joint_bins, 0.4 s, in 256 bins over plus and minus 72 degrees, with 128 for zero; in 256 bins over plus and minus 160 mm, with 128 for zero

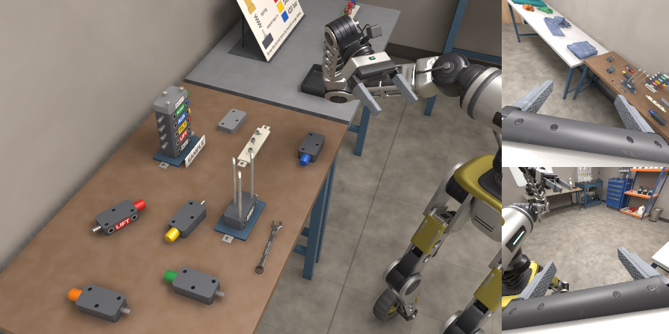R joints 45 53 3 120 -52 87 -32, 327 -176 1234, 7 93 -36, 98 0 19, 110. L joints -5 74 84 143 114 -92 -142, 261 290 1264, 84 -32 -43, -31 -95 9, 110. Torso joints 424. Base. Camera 1059 336 1856, -42 -59 -69, -82 57 0

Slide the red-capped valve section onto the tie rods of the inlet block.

128 128 128 128 128 128 128 255 128 128 128 128 128 129 128 255 128 156 127 121
